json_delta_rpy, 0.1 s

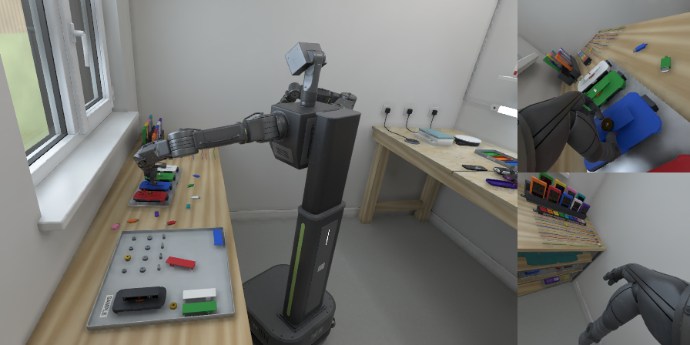R 481 -266 1083, 0 -1 -100, 100 0 0, 81, tips 13 -11 103, 20 90 104, 5 89 105, -8 34 55, -18 33 50. L 513 480 843, 0 0 -100, -85 53 0, 16, tips 18 -19 92, 14 -59 93, 6 -37 55, -9 -36 48, -18 -34 44. Base. Camera -749 980 1525, 67 -62 -42, -65 -76 8

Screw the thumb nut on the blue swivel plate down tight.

{"right": {"grip": 0.99}, "left": {"grip": 0.23, "index": {"index_x": 0.0, "index_y": 1.8, "index_z": -0.6}, "middle": {"middle_x": 0.0, "middle_y": 0.4, "middle_z": 1.4}}}
